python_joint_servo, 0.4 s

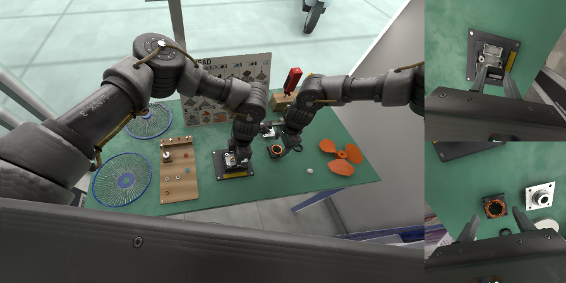R joints 90 26 -123 93 -57 -2 52, 521 -233 70, 0 0 -100, 97 26 0, 72. L joints 87 -11 -113 84 -67 0 110, 440 -56 89, -1 0 -100, -97 -26 1, 35. Torso joints 814. Camera 119 7 696, 53 6 -85, 11 -99 0
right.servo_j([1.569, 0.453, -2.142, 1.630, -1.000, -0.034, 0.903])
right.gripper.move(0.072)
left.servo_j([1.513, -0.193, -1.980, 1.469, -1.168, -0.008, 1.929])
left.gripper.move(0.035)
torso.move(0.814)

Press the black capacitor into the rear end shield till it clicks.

left.servo_j([1.500, -0.282, -1.996, 1.271, -1.160, 0.053, 1.836])
left.gripper.move(0.025)
